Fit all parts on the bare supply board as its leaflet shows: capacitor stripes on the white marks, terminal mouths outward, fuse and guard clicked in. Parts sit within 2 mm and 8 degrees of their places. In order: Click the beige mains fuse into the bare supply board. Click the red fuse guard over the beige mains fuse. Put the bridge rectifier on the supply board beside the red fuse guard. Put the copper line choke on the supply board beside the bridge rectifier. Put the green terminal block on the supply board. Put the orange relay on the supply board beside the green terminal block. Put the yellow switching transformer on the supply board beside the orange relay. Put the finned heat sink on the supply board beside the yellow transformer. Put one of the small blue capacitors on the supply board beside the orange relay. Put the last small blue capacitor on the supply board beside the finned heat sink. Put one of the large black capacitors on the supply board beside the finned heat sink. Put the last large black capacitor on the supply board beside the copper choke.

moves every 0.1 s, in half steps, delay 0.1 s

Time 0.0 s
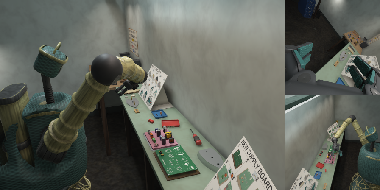C520 R460622629452549573564462567112e462555476

hold
R500498500
R500492500e500492500
R500484500e500482500
R498476501e500474500
R498468501e501468502
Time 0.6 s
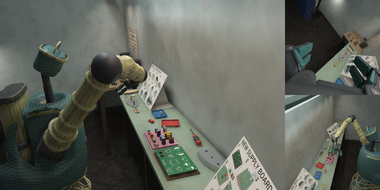C520 R460619629452549573564462567112e462552476

R500460500e500462500
R500454500e497458499
R500450500e496456500
R499452503e498456501
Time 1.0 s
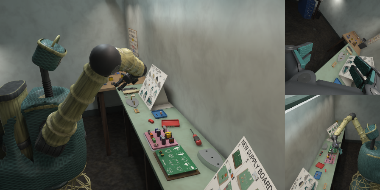C520 R460610629452549573564462567112e461543476

R499456503e500458500
R500460500e500460500
R500458500e500460500
R500460500e500460500
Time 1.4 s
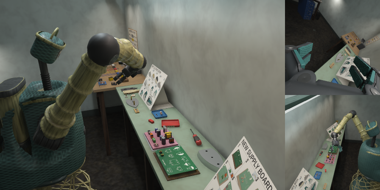C520 R460600629452549573564462567112e461534476

R501460502e500460500
R500462500e500460500
R500460500e500460500
R498460501e500460500
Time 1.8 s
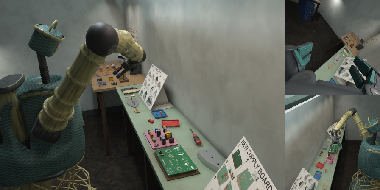C520 R460592629452549573564462567112e461525476

R498460501e500460500
R500462500e502460499
R500458500e500458500
R500460500e501458502
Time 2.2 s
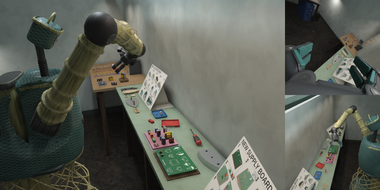C520 R460583629452549573564462567112e461516476

R499458503e501458502
R499456503e500458500
R500458500e500460500
R500460500e500460500
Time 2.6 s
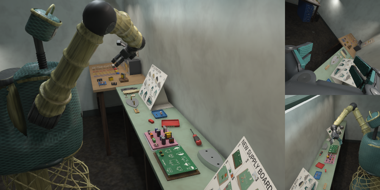C520 R460573629452549573564462567112e461507476

R500460500e500460500
R500460500e500460500
R498460501e500460500
R498462501e502460499
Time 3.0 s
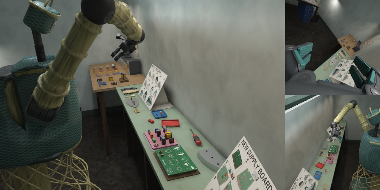C520 R460565629452549573564462567112e461498476

R500458500e500458500
R501458502e500458500
R501458502e500460500
R498460501e500460500
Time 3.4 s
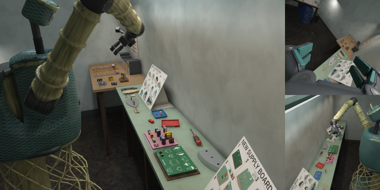C520 R460556629452549573564462567112e461489476

R500462500e502460499
R500468500e505462502
R500476500e507470501
R498484501e504480500
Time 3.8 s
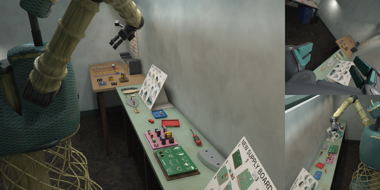C520 R461548629452549573564462567112e462481476

R498492501
hold
hold
hold
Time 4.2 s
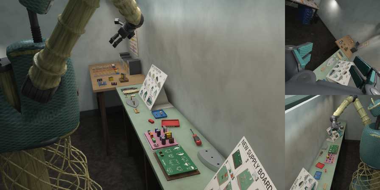C520 R460547629452549573564462567112e462480476

hold
R503504496
R505512493498502501500
R509524486496504500500
R512536480495506498500
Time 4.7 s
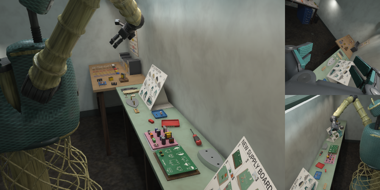C520 R462549627453550573565463566112e462480475

R518552473493508499500
R525566465491508500460
R530580458489510501460
R536592452487514500460
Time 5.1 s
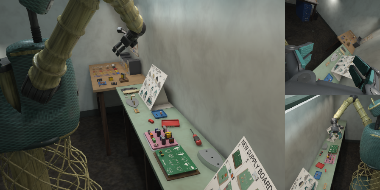C520 R467564620458554573570467564091e463482472

R538602447485514501460
R539606444485516501470
R540610441485516501500
R541610443485516501500
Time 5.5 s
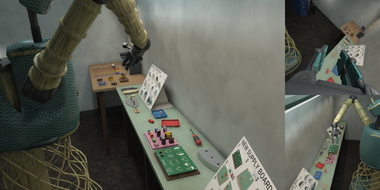C520 R476587607466561572577475558040e467486470

R541610443485516501500
R541610443485516501500e526524502
R541610443483518502500e530528505
R541610443484518504500
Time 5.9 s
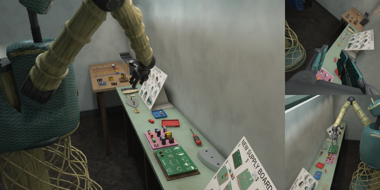C520 R485611595473567569584482551040e473493469

R541610443484516504500
R542610442484518504500
R542610442486518503500
R542608442486518503500
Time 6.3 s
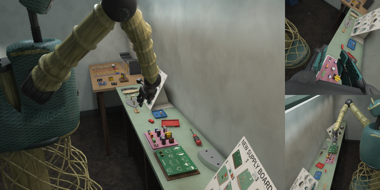C520 R494636582479573565591490541040e482503470

R541606445486518503500
R537598450487516505500
R532586457488514504500
R528572463490514503500
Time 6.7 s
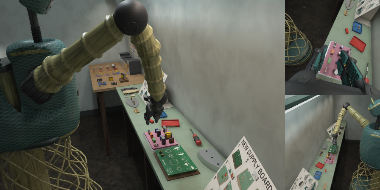C520 R502657571483578560595497530040e490514471

R522558468492510502500
R517544476494508501500
R511530486496506500500
R506518490
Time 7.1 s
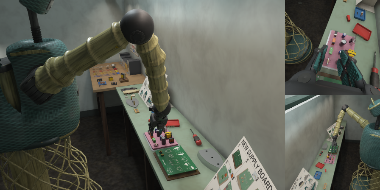C520 R506668565486580558597500524040e493520471

R503508496498502501500
hold
hold
R500498500
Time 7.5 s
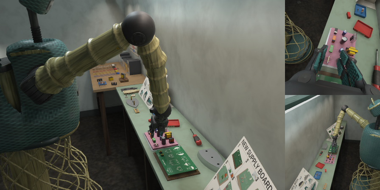C520 R506669565486581557597500523040e494521472

R500498500
hold
R499500503500500500476
R497502504
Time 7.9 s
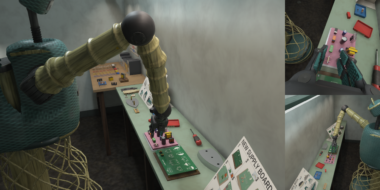C520 R507669565486581557597500523037e493521472

R496506506
R495510507501500497500
R494516505
R494520505
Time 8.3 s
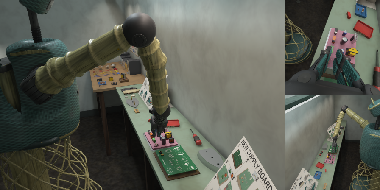C520 R505671566487581557597499523016e495523471

R496524506
R496530506
R496534505
R496538502
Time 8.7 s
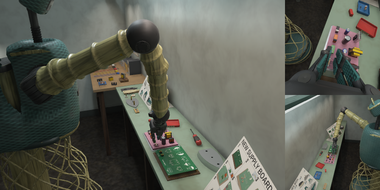C520 R505678567487581558597499523016e498530472

R498534501
R500522500
R500510500
R500504500
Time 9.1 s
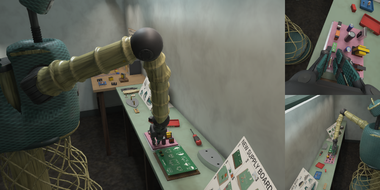C520 R505683567487581558597499523016e500535471

R500502500
hold
R498500501500500500484
hold
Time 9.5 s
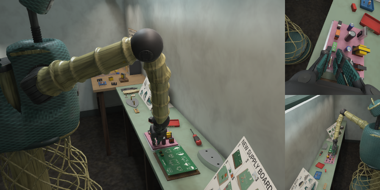C520 R505683567487581558597499523015e500535471

hold
hold
hold
hold
R500484500
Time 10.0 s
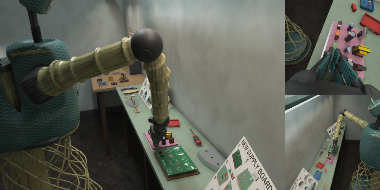C520 R505683567487581558597499523005e500535471

R503468492
R509458460
R515458425
R521476401501498502500e461472432
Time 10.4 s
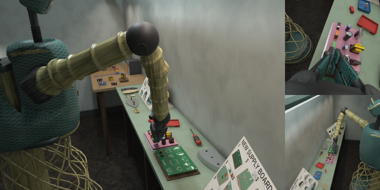C520 R507675559487581558597499523005e494527465

R524500393
R519516418
R511520452
R504514478
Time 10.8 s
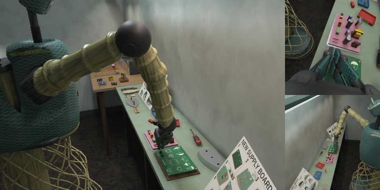C520 R511677541486580558597500524005e489527454

hold
hold
hold
hold
R500504500
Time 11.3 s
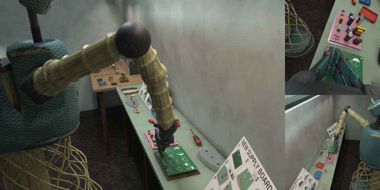C520 R511678540486580558597500524005e489528454

R500508500
R501508502
R501506502
hold
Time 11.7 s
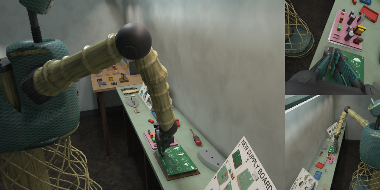C520 R511679540486580558597500524005e490529454

R501502502
R500502504
hold
R500504504
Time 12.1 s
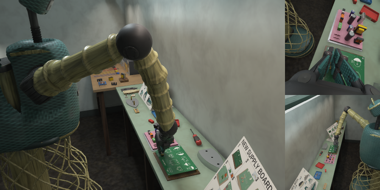C520 R511680540486581557597500524005e490529454

R501506502
R501508502500500500500
R502510499
R502510499
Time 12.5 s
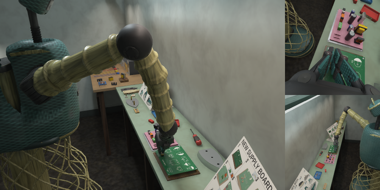C520 R511681540486581557597500524005e491530455

R501510502
hold
hold
R500504500
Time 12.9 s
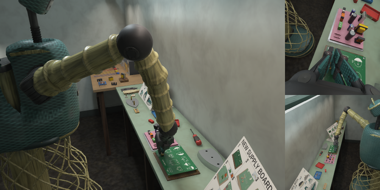C520 R511681540486581557597500524005e491530455

R500502500500500500510
R500500500500500500508
hold
hold
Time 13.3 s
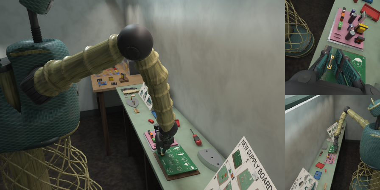C520 R511681540486581557597500524014e491530455

hold
hold
R501484502
R500468504
R498448514500504500500
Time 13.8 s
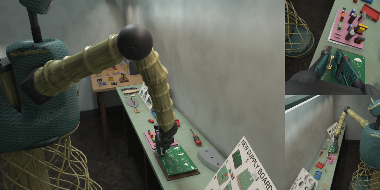C520 R511679540486581557597500524014e489527455

R496436527500510500500
R496432545500514500500
R494438564502520499540
R494458584502528499540
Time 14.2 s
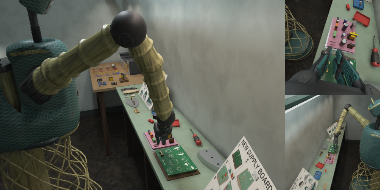C520 R510665548491581558599500515014e485516458

R492480598503534501540
R490494613503538501539
R490498620502542499500
R489500623502542499500e546564537
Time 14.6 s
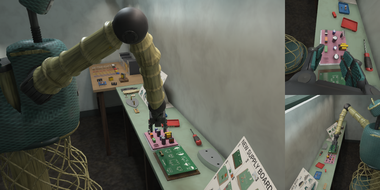C520 R509661570506580559599500489072e491521465

R489500623504542498500e551572546
R490500624504542498500e552578559
R491500624504544498500e551576577
R490500622504544498500e546568598
